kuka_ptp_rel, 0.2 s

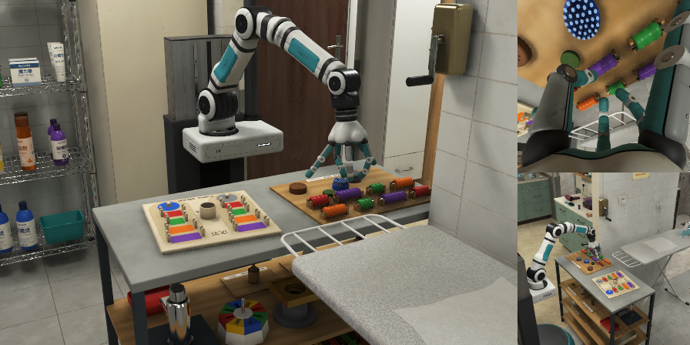R joints -14 29 85 -3 55 13, 684 145 85, 19 1 -98, 98 3 19, 41, tips 0 -29 147, 111 -36 130, 17 23 147, -17 23 147, -111 -36 130. Torso joints 529. Base. Camera 1829 -682 598, -85 40 -34, 43 90 0

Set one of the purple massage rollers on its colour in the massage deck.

PTP_REL {A1 -0.08, A2 1.37, A3 1.96, A4 -0.14, A5 -3.31, A6 0.28}
GRIP(41.5)
